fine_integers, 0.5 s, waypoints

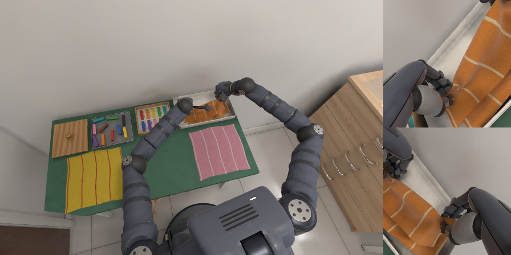R 654 -233 93, 0 0 -100, 94 33 0, 2, tips 16 42 122, 21 58 125, 4 60 124, -13 57 122, -28 59 109. L 656 -66 26, -4 1 -100, -95 31 4, 1, tips 15 -43 122, 21 -58 125, 4 -58 125, -13 -54 122, -28 -56 110. Base. Camera 110 106 924, 45 -16 -88, -28 -96 3
65376,-23340,9315,18196,25600,-40,169,1558,4241,12202,2068,5846,12450,382,5974,12422,-1255,5692,12194,-2799,5900,10919,65630,-6568,2590,18271,-25210,-431,50,1527,-4251,12238,2099,-5770,12494,403,-5833,12461,-1256,-5437,12176,-2760,-5627,10956,0,0,0

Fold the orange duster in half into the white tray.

64777,-23417,10331,18088,25680,-45,56,1671,5057,11934,2012,5144,12291,378,5619,12358,-1255,5428,12196,-2709,5636,10920,64829,-6084,6452,18026,-25495,-383,31,1625,-5032,11925,2099,-5070,12294,411,-5602,12353,-1256,-5342,12177,-2761,-5527,10956,3,1,-2
